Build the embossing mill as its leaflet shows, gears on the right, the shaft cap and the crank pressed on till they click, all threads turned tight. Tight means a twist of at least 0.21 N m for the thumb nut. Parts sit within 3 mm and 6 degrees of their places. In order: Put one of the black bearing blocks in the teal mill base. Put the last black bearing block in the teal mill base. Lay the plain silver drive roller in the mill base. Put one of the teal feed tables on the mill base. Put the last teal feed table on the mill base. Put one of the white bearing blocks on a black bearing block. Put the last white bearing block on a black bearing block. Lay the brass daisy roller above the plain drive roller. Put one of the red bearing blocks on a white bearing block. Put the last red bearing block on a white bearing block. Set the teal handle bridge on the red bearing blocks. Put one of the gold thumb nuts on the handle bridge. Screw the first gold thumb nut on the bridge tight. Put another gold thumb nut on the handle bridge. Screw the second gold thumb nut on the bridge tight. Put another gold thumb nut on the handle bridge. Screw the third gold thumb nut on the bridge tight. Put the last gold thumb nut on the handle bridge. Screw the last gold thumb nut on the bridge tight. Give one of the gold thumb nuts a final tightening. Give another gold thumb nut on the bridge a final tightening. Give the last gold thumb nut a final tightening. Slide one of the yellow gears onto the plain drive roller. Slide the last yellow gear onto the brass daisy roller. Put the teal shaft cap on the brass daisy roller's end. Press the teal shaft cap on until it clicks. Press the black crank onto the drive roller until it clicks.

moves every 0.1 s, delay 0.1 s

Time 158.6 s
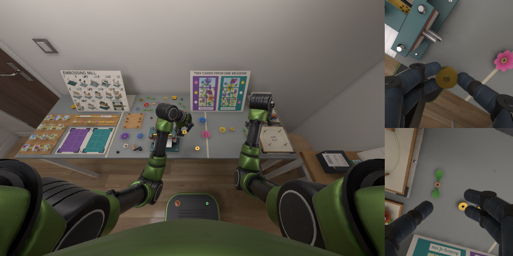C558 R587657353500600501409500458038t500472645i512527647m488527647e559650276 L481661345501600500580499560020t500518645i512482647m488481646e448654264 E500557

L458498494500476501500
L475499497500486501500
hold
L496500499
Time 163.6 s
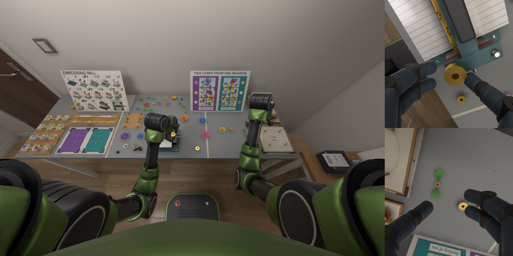C558 R587657353500600501409500458038t500472645i512527647m488527647e559650275 L470665339500600500551500586034t500528646i512477647m488477646e445656252 E500557

L491500478t500493499
L483500484
L477500491t500493498
L476500501
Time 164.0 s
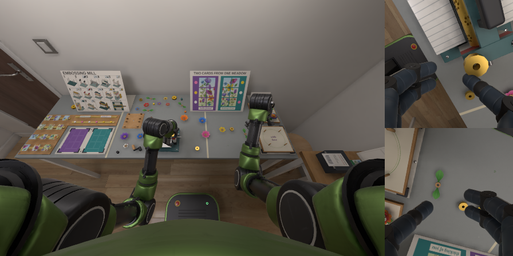C558 R587657353500600501409500458038t500472645i512527647m488527647e558650276 L467665333500600500551500586027t500521645i512477647m488477646e443656247 E500557

L478500510
L486500517t500501500
L494499520t500504501
L503499520t500506502
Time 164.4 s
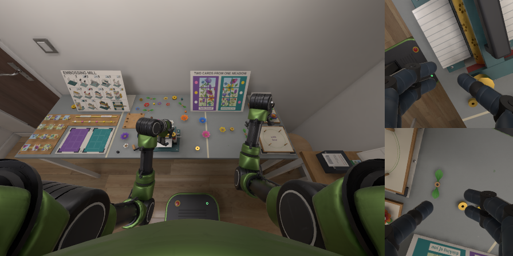C558 R588657353500600501409500458038t500472645i512527647m488527647e559650276 L462665336500600500551500586025t500519644i512477647m488477646e444656250 E500557

L510500517t500507502
L517500511500500500500t500509503
L521500504t500509502
L523500496t500508502
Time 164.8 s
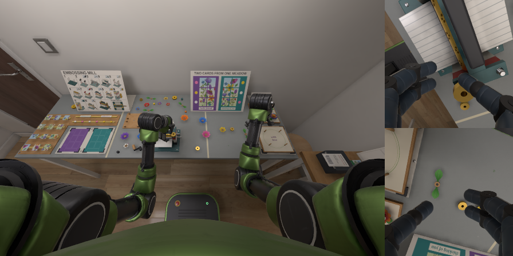C558 R588657353500600501409501458038t500472645i512527647m488527647e559650276 L465665342500600500550500586029t500523645i512477647m488477646e445656255 E500557

L521500488t500504501
L515499483
L507499480t500498500
L499499480t500497499
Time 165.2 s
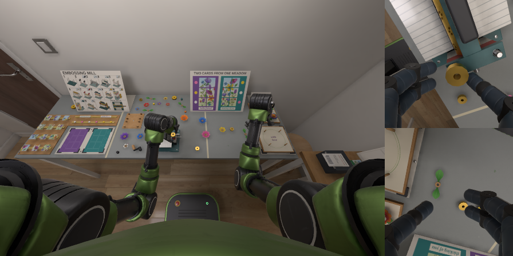C558 R587657353500600501409500458038t500472645i512527647m488527647e559650276 L470665339500600500551500586037t500531647i512477647m488477646e444656252 E500557

L491500481t500495499
L484500485t500494499
L478500491t500492498
L476500500t500493498
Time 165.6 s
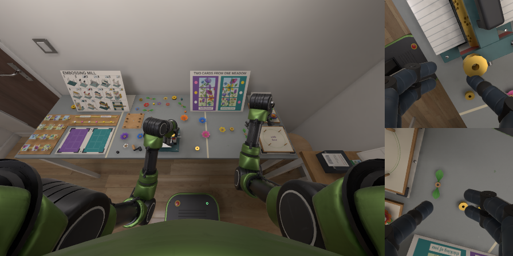C558 R587657353500600501409500458038t500472645i512527647m488527647e558650276 L468665333500600500552500586036t500530647i512477647m488477646e443656247 E500557

L474500510t500492498
L481500519
L491501522
L502500522t500503501
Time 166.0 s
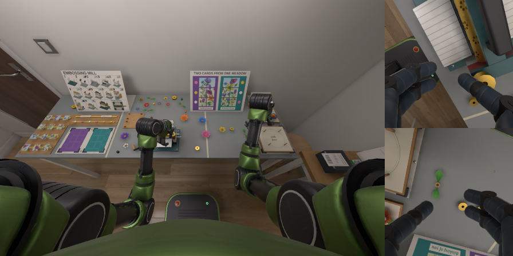C558 R588657354500600501409501458038t500472645i512527647m488527647e559650276 L462665336500600500551500586026t500520644i512477647m488477646e444656251 E500557

L511499517t500504501
L517499511t500506502
L521499504t500507502
L522500496t500508502
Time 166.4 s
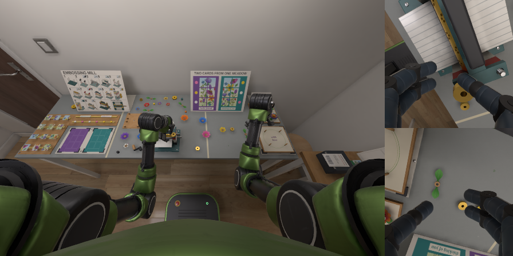C558 R588657353500600501409501458038t500472645i512527647m488527647e559650276 L464665342499600500550500586027t500521645i512477647m488477646e445656255 E500557

L522500488
L516500482
L508499479
L499500479t500496499
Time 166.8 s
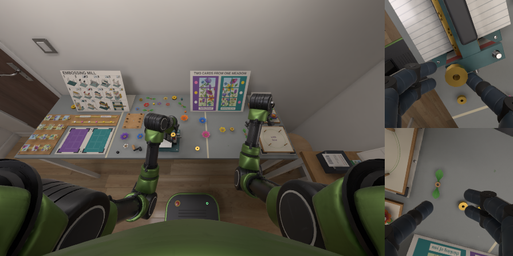C558 R587657353500600501409500458038t500472645i512527647m488527647e558650275 L470665339500600500551500586036t500529646i512477647m488477646e444656252 E500557

L490500481t500496499
L484500485t500494499
L478500491t500493499
L475500500t500492499
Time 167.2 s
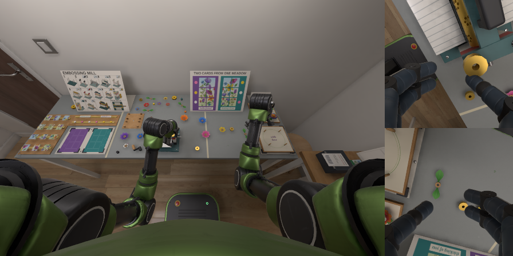C558 R587657353500600501409500458038t500472645i512527647m488527647e558650276 L468665333500600500552500586035t500529646i512477647m488477646e443656247 E500557

L475500511t500495499
L482501518
L492501522t500502500
L502500521t500504501
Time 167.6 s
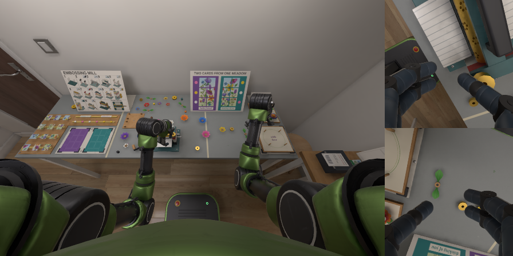C558 R588657353500600501409501458038t500472645i512527647m488527647e559650276 L462665337500600500551500586026t500520644i512477647m488477646e444656250 E500557

L511499517t500505501
L517499511t500507501
L521499504t500507502
L520499499t500507502
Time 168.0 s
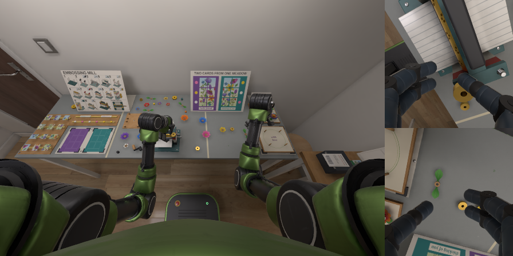C558 R588657353500600501409501458038t500472645i512527647m488527647e559650275 L466665342500600500550500586031t500524645i512477647m488477646e445656255 E500557

L515500495t500504501
hold
L502500497t500499499
Lt500497499
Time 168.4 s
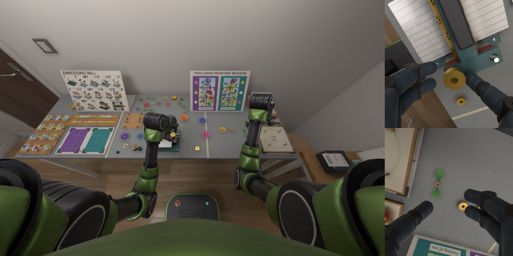C558 R587657353500600501409500458038t500472645i512527647m488527647e558650276 L468665341500600500551500586035t500529646i512477647m488477646e445656255 E500557

Lt500496499
hold
Lt500495499
L501499496
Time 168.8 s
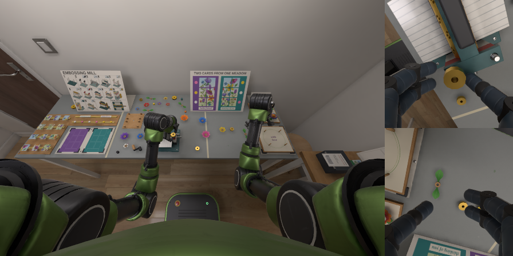C558 R587657353500600501409500458038t500472645i512527647m488527647e559650276 L469665341500600500551500586034t500528646i512477647m488477646e445656255 E500557

L505499491t500495499
L507499485t500494499
L505499480
L499499478t500493499
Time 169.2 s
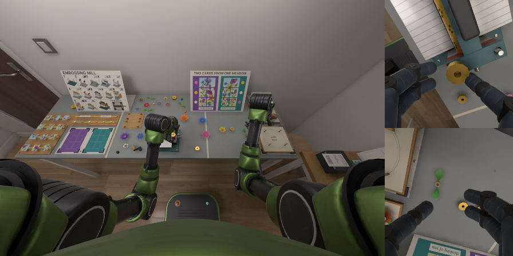C558 R587657353500600501409500458038t500472645i512527647m488527647e559650275 L471665337500600500551500586034t500528646i512477647m488477646e445656252 E500557

L491500479t500492499
L483500484t500491499
L477500492
L476500501t500495499
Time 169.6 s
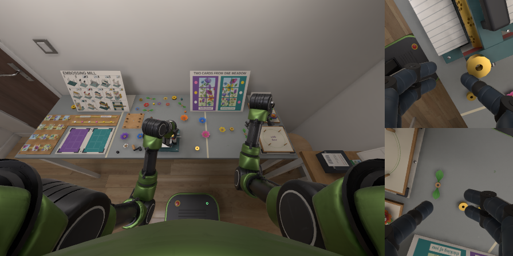C558 R587657353500600501409500458038t500472645i512527647m488527647e558650276 L467665333500600500551500586026t500520645i512477647m488477646e443656247 E500557

L479500510
L486500516t500502500
L494499519t500505501
L503499519t500507501
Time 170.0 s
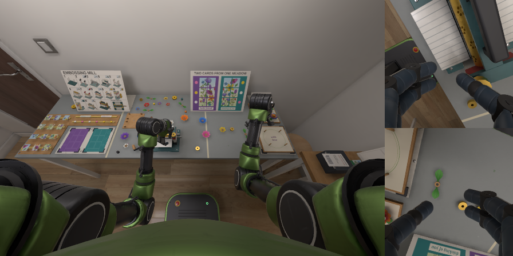C558 R587657353500600501409500458038t500472645i512527647m488527647e559650276 L462665337500600500551500586025t500518644i512477647m488477646e444656250 E500557

L510499516t500508501
L517499512t500509502
L521500505t500510502
L523500496t500509502
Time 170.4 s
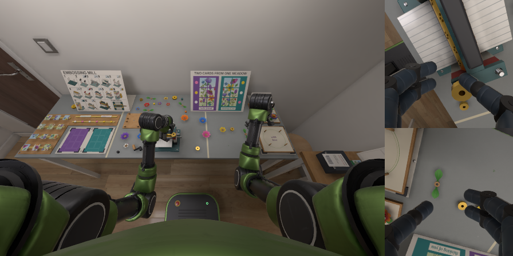C558 R588657353500600501409501458038t500472645i512527647m488527647e560650275 L466665342500600500550500586032t500525646i512477647m488477646e445656255 E500557

L521500488
L515499483t500501500
L507499480t500499500
L499499480t500497499
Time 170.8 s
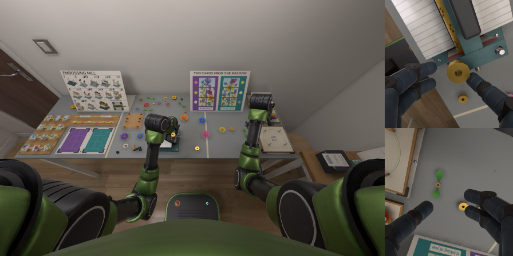C558 R587657353500600501409500458038t500472645i512527647m488527647e559650276 L471665337500600500551500586037t500530646i512477647m488477646e445656252 E500557

L491500481t500496499
L484500486t500494499
L478500492t500492499
L475500501t500491498
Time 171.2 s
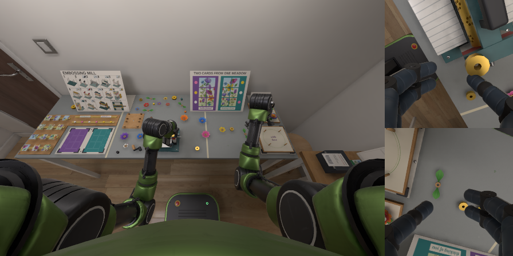C558 R587657353500600501409500458038t500472645i512527647m488527647e558650276 L468665333500600500552500585036t500530646i512477647m488477646e443656247 E500557

L474500510t500492498
L480500518t500497499
L491501522t500501501
L502500521t500502501
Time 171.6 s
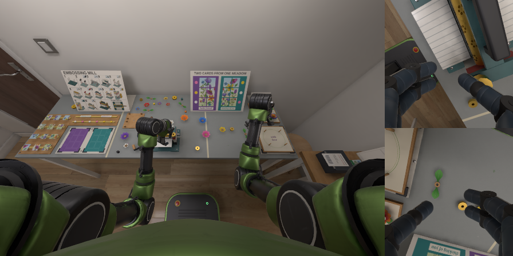C558 R588657353500600500409501458038t500472645i512527647m488527647e560650276 L462665338500600500551500586025t500519644i512477647m488477646e444656250 E500557

L511499516t500504502
L517499510t500507502
L520499504t500508502
L520499499t500508502
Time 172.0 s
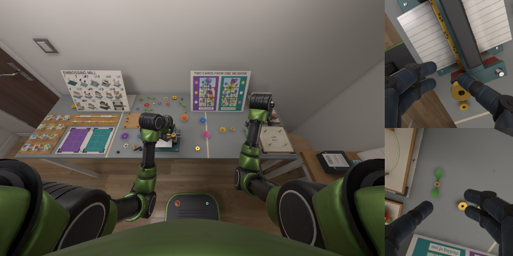C558 R588657353500600501409501458038t500472645i512527647m488527647e560650275 L465665342500600500550500586030t500524645i512477647m488477646e445656255 E500557

Lt500504501
hold
L502500497
Lt500498499
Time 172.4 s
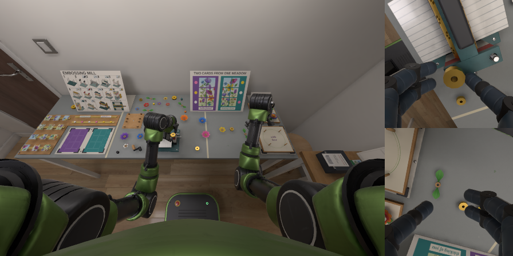C558 R587657353500600501409500458038t500472645i512527647m488527647e558650276 L468665342500600500551500586035t500529647i512477647m488477646e445656255 E500557

Lt500497499
Lt500496499
Lt500496499
L501499497t500496499
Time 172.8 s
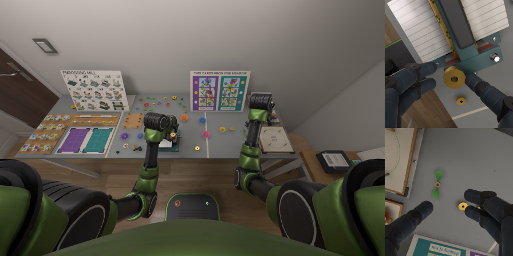C558 R587657353500600501409500458038t500472645i512527647m488527647e559650276 L469665341500600500551500586034t500528646i512477647m488477646e445656255 E500557

L503499495t500495499
L505499492t500495499
L506499490t500494499
L506499488
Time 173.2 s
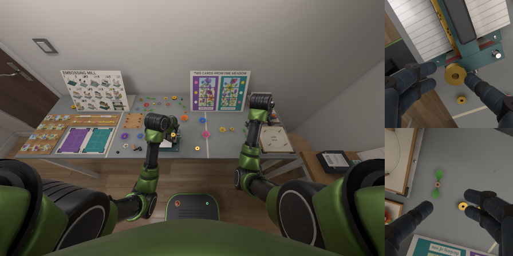C558 R587657353500600501409500458038t500472645i512527647m488527647e559650275 L471665340500600500551500586033t500527646i512477647m488477646e445656254 E500557

L504499487t500493499
L501500486
L498500486t500493498
L494500487
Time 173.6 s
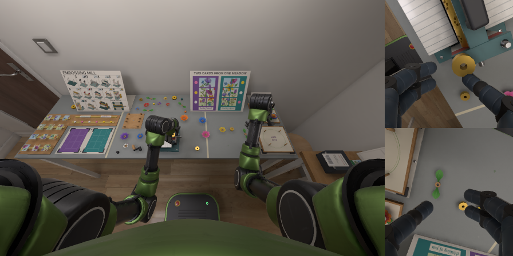C558 R587657353500600501409500458038t500472645i512527647m488527647e559650276 L471665336500600500551500586030t500524645i512477647m488477646e444656251 E500557

L492499489
L489499491
L488499493t500498500
L487499496
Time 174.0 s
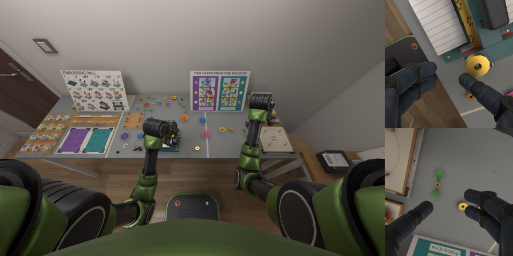C558 R587657353500600501409500458038t500472645i512527647m488527647e559650276 L469665333500600500551500586026t500520644i512477647m488477646e443656248 E500557

L487500498t500502501
L488500500t500504501
L488500502t500505501
L489500505t500505501
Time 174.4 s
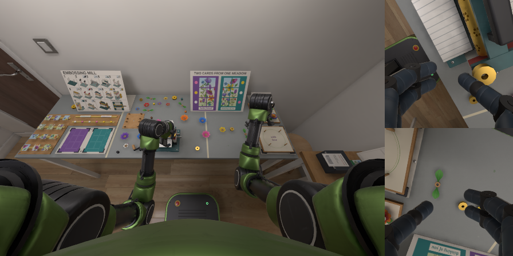C558 R587657353500600501409500458038t500472645i512527647m488527647e559650276 L464665333500600500551500586028t500521645i512477647m488477646e443656247 E500557

L490500508t500505501
L491500510t500506501
L494500512
L497499513t500506501
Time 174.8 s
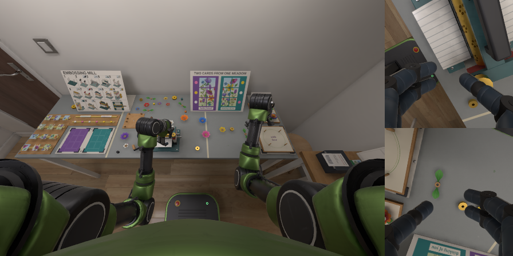C558 R587657353500600501409500458038t500472645i512527647m488527647e559650276 L462665336500600500551500586029t500522645i512477647m488477646e443656249 E500557

L500499513t500507501
L503500512
L506500511t500507502
L509499509
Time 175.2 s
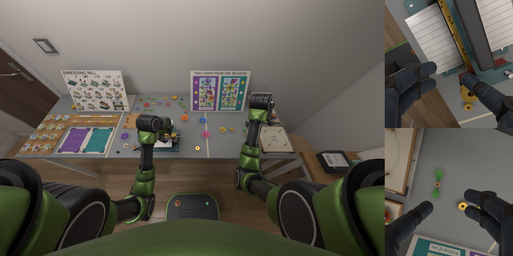C558 R588657353500600501409501458038t500472645i512527647m488527647e559650276 L462665340500600500551500586032t500526645i512477647m488477646e444656253 E500557

L511499507
L512499504t500502500
L512499502t500499500
L511500499t500498499
